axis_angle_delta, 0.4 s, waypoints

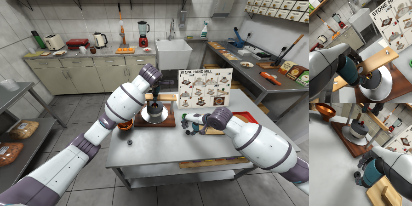R 550 -217 49, -1 0 -100, 86 51 -1, 38, tips 21 29 153, 34 87 154, 9 87 155. L 705 2 192, -1 1 -100, -100 0 1, 46, tips 21 -24 153, 34 -90 155, 9 -90 155. Base. Head 1 44. Camera 130 1 688, 72 1 -69, 1 -100 0

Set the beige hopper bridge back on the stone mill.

right position: 0.0 0.0 0.0; gripper: 3.8; thumb: 0.0 0.0 0.0; index: 0.0 0.0 0.0; middle: 0.1 0.1 -0.1
left position: 0.0 0.0 -0.1; gripper: 5.0; thumb: 0.0 0.2 -0.1; index: 0.0 -0.2 0.0; middle: 0.0 -0.2 0.0
base: 0.0 0.0 0.0
